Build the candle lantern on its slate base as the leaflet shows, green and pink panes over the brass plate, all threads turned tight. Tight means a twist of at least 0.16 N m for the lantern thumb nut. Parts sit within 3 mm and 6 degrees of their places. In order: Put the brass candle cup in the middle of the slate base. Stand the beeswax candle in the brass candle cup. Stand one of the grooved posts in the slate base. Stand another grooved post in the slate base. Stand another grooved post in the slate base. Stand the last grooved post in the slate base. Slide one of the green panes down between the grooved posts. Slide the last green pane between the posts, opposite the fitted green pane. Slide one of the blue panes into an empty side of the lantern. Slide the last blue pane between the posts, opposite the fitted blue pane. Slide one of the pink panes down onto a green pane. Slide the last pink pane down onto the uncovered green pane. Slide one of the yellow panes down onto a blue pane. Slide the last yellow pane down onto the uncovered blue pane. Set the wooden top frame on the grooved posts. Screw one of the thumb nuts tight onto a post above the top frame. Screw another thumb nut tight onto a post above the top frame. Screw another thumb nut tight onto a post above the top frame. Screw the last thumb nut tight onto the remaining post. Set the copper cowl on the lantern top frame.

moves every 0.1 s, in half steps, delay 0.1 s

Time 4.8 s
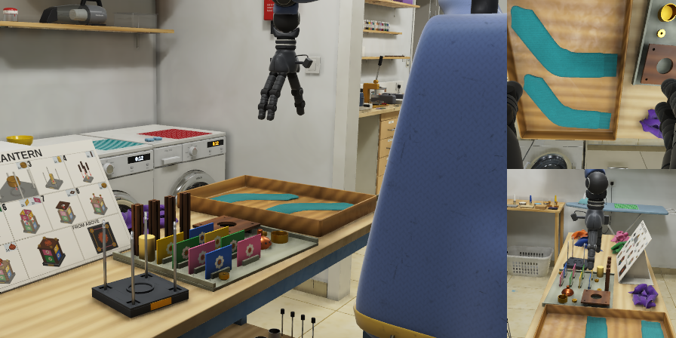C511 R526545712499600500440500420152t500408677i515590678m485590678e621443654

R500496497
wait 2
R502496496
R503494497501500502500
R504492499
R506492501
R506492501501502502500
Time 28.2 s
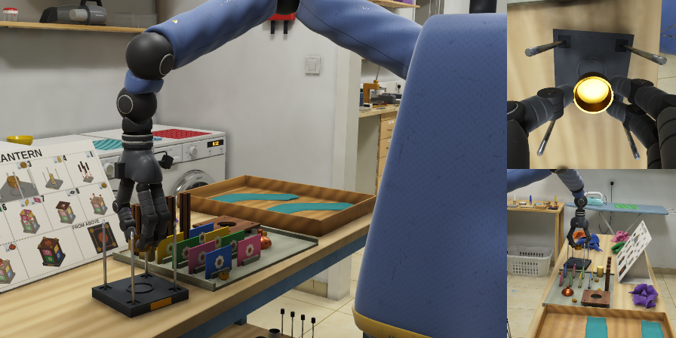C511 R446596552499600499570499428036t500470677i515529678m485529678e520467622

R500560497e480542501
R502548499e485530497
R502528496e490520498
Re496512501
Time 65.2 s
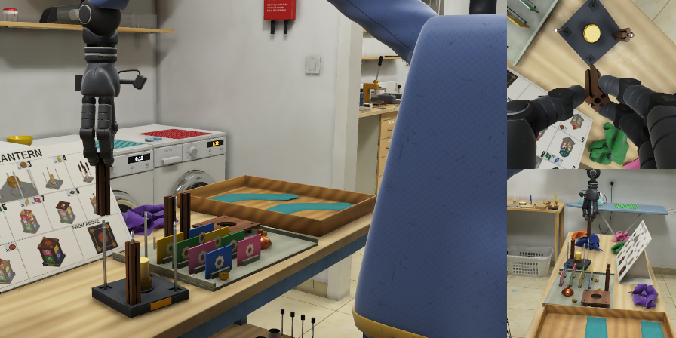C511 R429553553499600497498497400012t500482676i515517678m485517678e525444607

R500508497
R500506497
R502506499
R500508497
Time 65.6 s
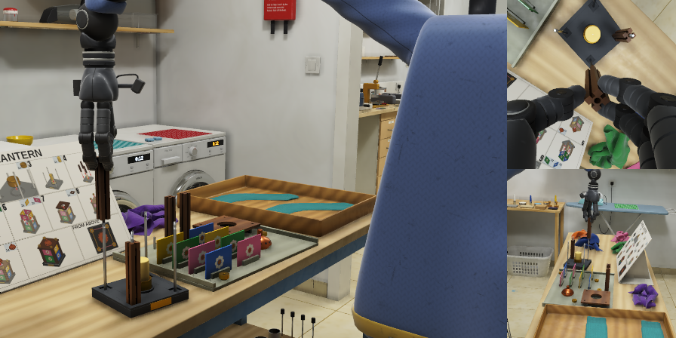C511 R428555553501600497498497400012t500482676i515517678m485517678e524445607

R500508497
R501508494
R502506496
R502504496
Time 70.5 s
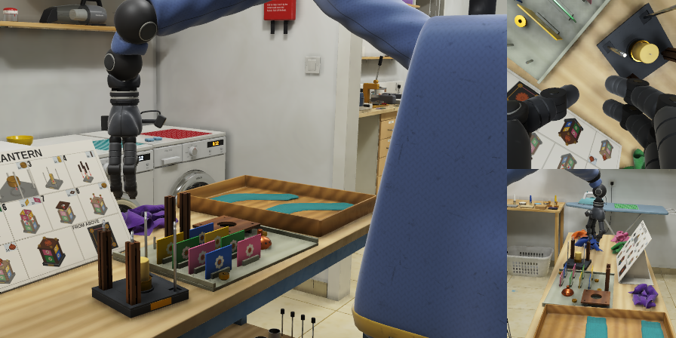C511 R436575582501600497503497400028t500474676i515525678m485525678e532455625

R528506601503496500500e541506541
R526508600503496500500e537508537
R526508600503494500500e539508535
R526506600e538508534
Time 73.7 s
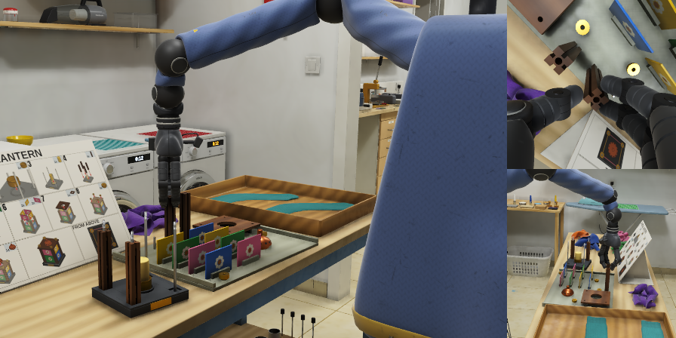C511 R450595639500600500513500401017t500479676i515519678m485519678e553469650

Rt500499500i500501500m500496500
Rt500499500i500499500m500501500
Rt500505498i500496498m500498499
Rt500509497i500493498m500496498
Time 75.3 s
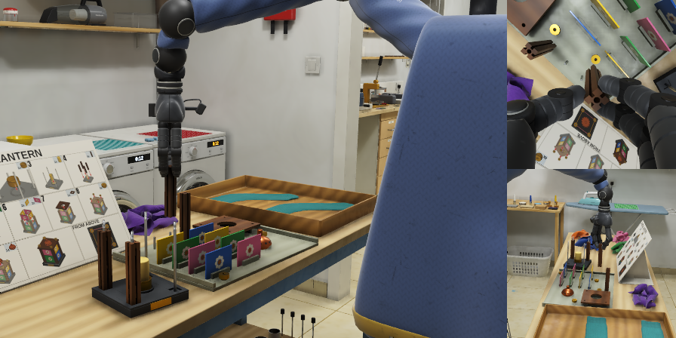C511 R453571620499600500509500400012t500482676i515517678m485516677e557455644

R517462397499504498500t500510496e489482480
R517460397497504500500e489482480
R517460397497504500500e488482479
R515460395497504500500e486482476
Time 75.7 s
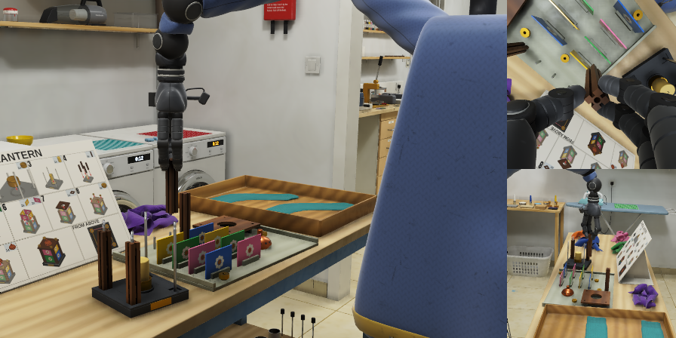C511 R457563598499600499506499400012t500482676i515517678m485516678e556449639

R514462396497506500500e481482474
R515460395
R517462397499504498500
R517466397497504500500
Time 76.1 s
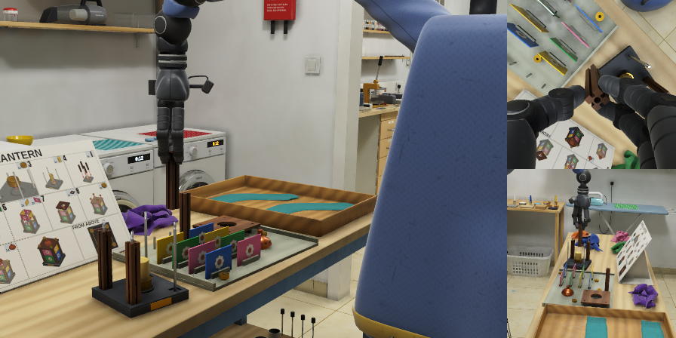C511 R460555577499600499502499400012t500482676i515517678m485516678e553444633

R515476401497504500500
R514488412497504500500e473494473
R510506436
R505520462499502498500t500508497
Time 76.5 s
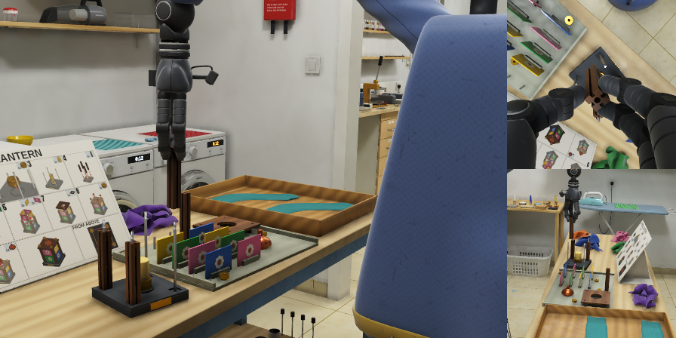C511 R463550557499600498499498400012t500482676i515517678m485516678e548441627

R503518485t500509496m500492497
Rt500506498i500493498m500495498
hold
hold
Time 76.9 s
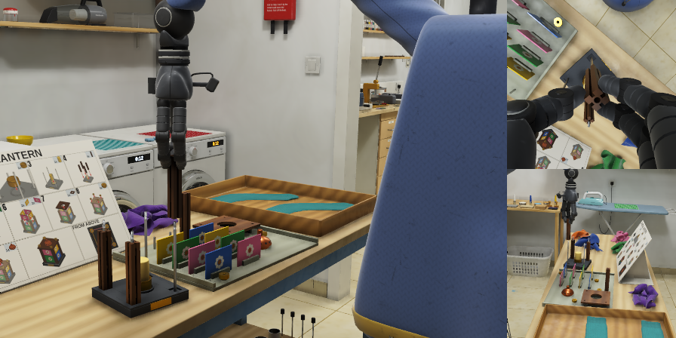C511 R464553553500600498498498400012t500482676i515517678m485516678e545442625

hold
R499500498499500498500
R499504498
R499506498
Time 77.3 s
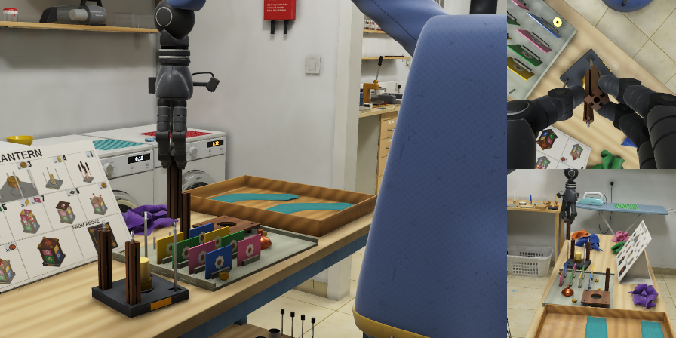C511 R464553553500600497498497400012t500482676i515517678m485516678e545442626

R500506497500498500500
R502506496
R502508496
R500508497
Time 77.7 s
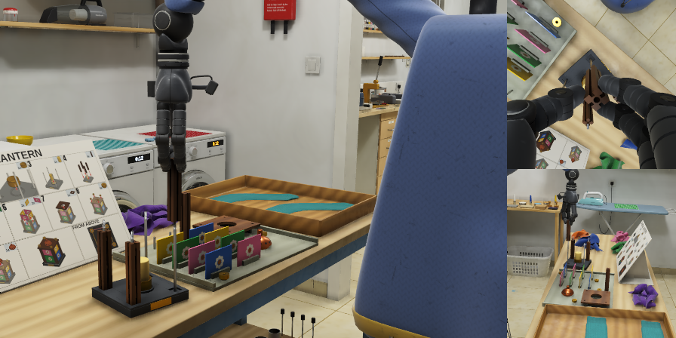C511 R464555553500600496499496400012t500482676i515517678m485516678e544443626

R500508497
R500506497
R500506497
hold
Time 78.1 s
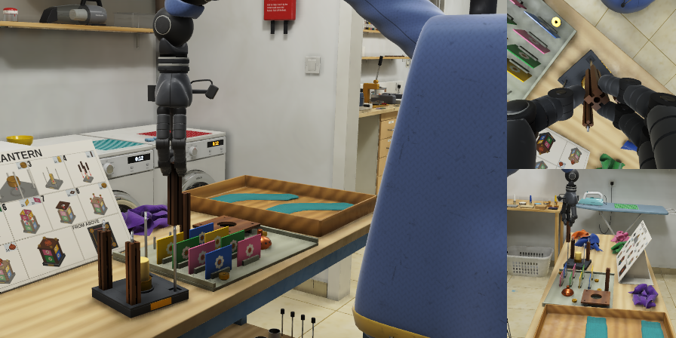C511 R464557553500600497499497400012t500482676i515517678m485516678e543445627

hold
hold
R502514496
R500532497
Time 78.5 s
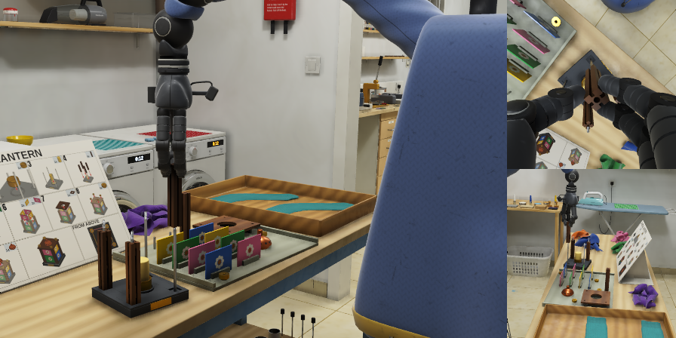C511 R464558553500600497499497400012t500482676i515517678m485516678e543445627

R500550497e482528507
R500558497e479530506
R501564494
R500566497
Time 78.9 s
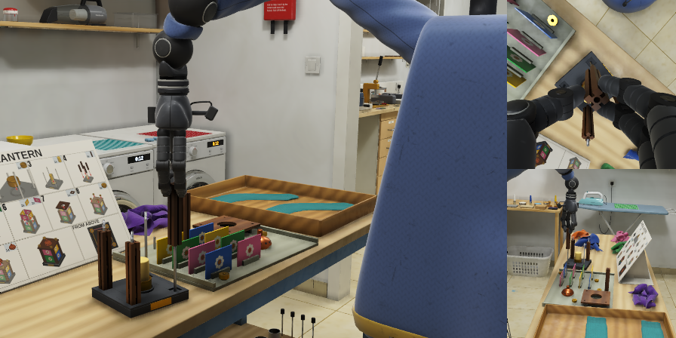C511 R464569553501600497499497400012t500482676i515517678m485516678e540450628

R500566497
R502566496
R502562496e478538508
R503556497i500493497e481534505
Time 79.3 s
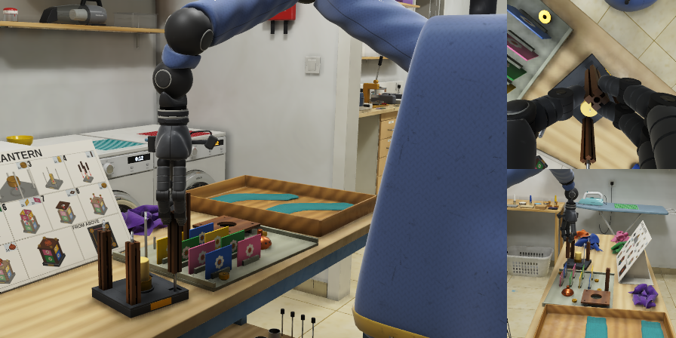C511 R464583553501600497499497400012t500482676i515517678m485516678e534459630

R502544496t500508497i500492497e487528506
R500530497t500509497m500494498
R500514497t500510496i500491497m500493498
Rt500507498i500494498m500496499
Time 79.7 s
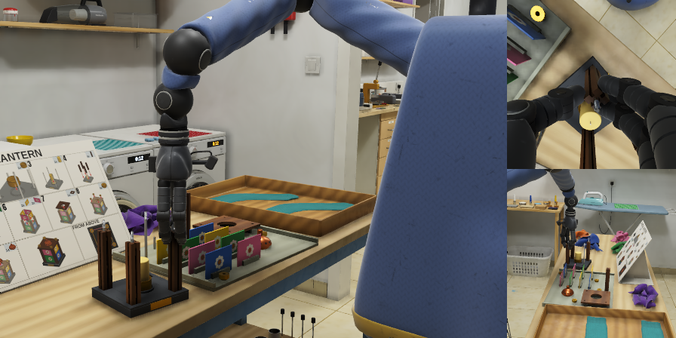C511 R464592553500600497499497400012t500482676i515517678m485516677e531464630

hold
Rt500508497i500493497m500495498
Rt500507498i500494498m500496499
Rt500502499i500498499m500499499
Rt500499500i500501500m500501500
Rt500498500i500502500m500502500
Rt500497500i500504500m500504500
Rt500496500i500505500m500505500
Rt500494500i500506500m500507500
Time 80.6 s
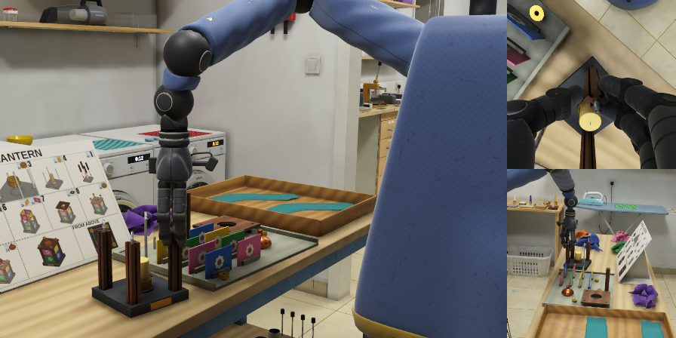C511 R464592553500600497499497400016t500479677i515518678m485518678e531464630

Rt500496500
Ri500503500
hold
hold
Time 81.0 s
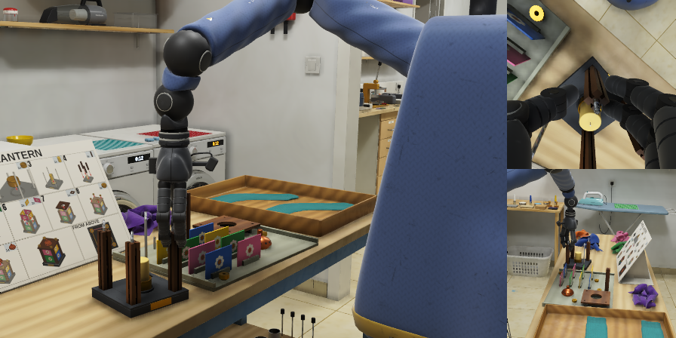C511 R464592553500600497499497400029t500474677i515525678m485525678e531464630

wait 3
R500494497
R500476497
R500454497
R501428502
R500414510e536452497
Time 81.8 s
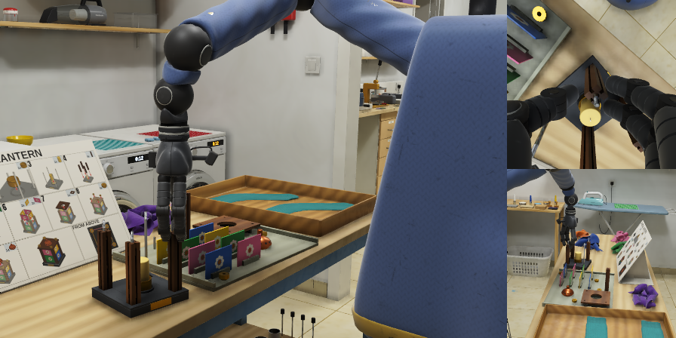C511 R464588553500600497499497400029t500474677i515525678m485525678e532462630

R498428545502498499500
R497458585502496499500
R494484610
R494498613500496500500e548504541
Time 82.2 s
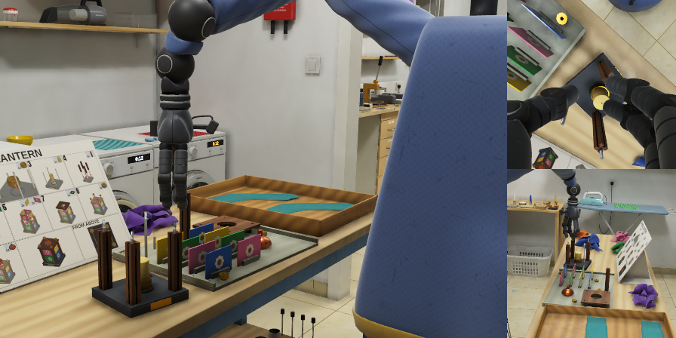C511 R463575559500600497500497400029t500474677i515525678m485525678e542454633

R495506612503496500500
R494506607503496500500
R495506609503496500500
R495506612503496500500e535510528
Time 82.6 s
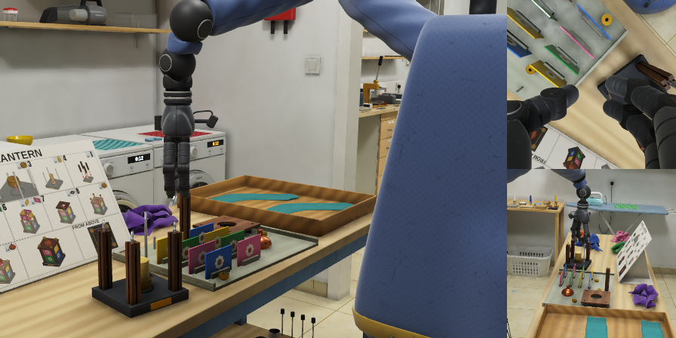C511 R462575586500600497503497400029t500474677i515525678m485525678e552456642

R495508612503496500500e532508523
R494508610503496500500e528510521
R494506610504496502500e525512521
R494506610504496502500e521512519
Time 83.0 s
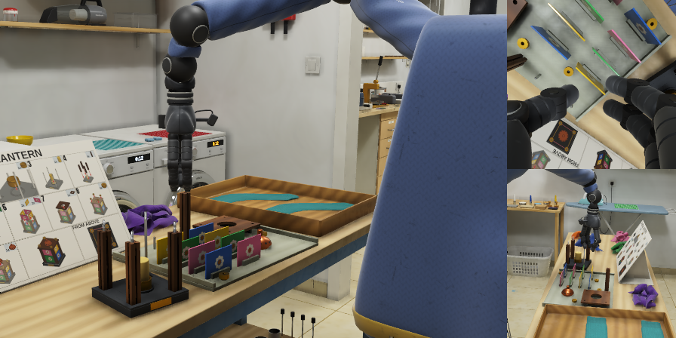C511 R461577610501600497506497400029t500474677i515525678m485525678e559457647

R495508609503496500500e517514517
R495510609503496500500e511516514
R495516602
R496524591504496502500
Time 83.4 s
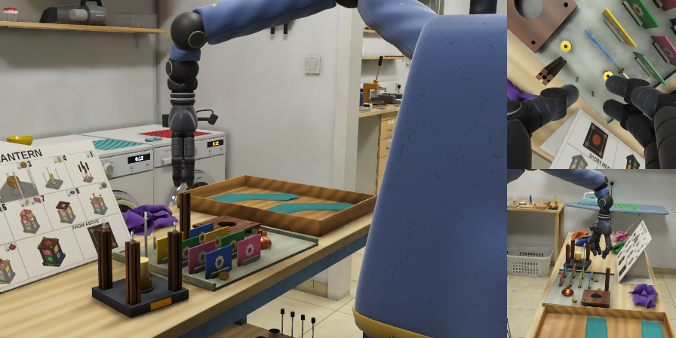C511 R460579634500600498509498400029t500474677i515525678m485525678e564460651

R496530562
R499530537
R499516511
R500504500
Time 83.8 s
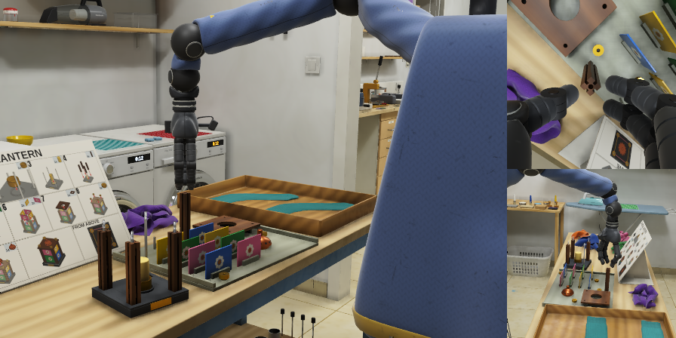C511 R459586649500600499511499401029t500474677i515525678m485525678e564464653

hold
hold
R499514498500498500500
R499530498
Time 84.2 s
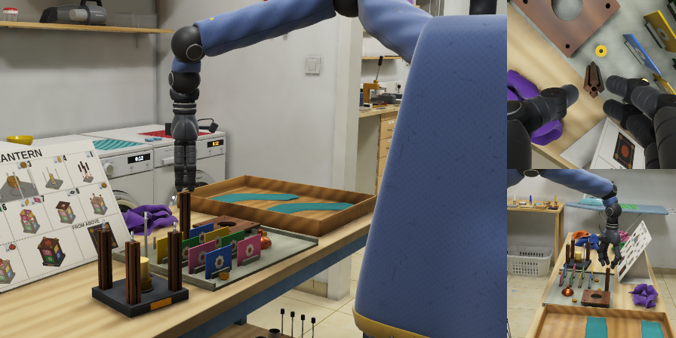C511 R459586649500600500511500401029t500474677i515525678m485525678e564465654

R499538498502498499500
R500532497
R502518496e495526509
hold
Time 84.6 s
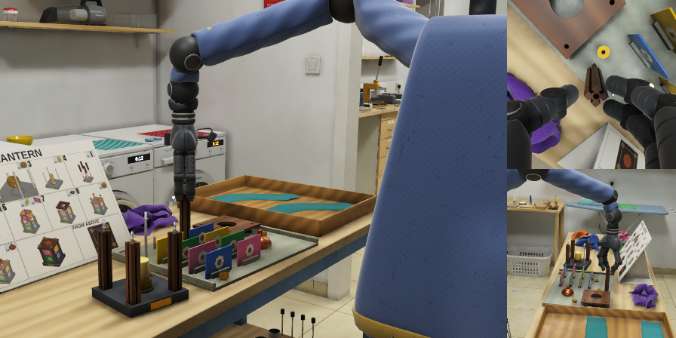C511 R458594650500600500513500401029t500474677i515525678m485525678e562469654

hold
R499496496500498500500
hold
hold
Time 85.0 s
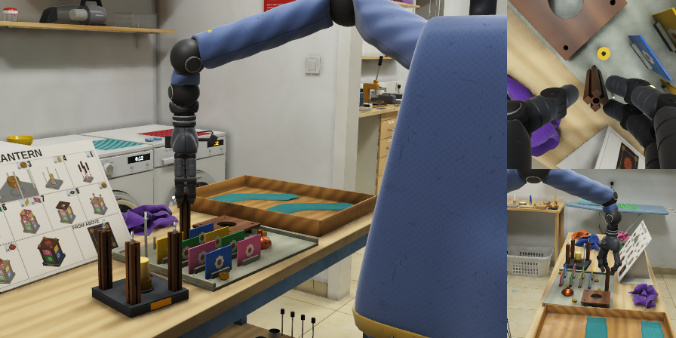C511 R459594650500600500513500401029t500474677i515525678m485525678e562470655

Rt500504500i500496500m500497500
Rt500505500i500495500m500496500
Rt500505500i500495500m500496500
Rt500505500i500495500m500496500
